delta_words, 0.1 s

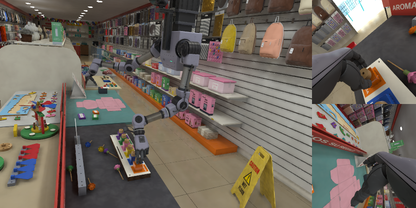R -594 417 1981, 15 82 56, -86 -16 48, 96, tips 15 -12 123, 26 105 124, 5 106 125, -16 106 122, -40 102 103. L -53 651 1051, -1 100 1, -32 -1 95, 39, tips 15 -20 125, 23 -74 125, 5 -74 125, -11 -40 66, -27 -38 59. Base. Camera 745, 2 28 96, 100 -8 0

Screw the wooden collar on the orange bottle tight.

R tipaway 0 L right 1 up 1 near 1 ccw 30 tipright 1 open 1t500500500i500500500m500501500r500500500l500500500 B500500500
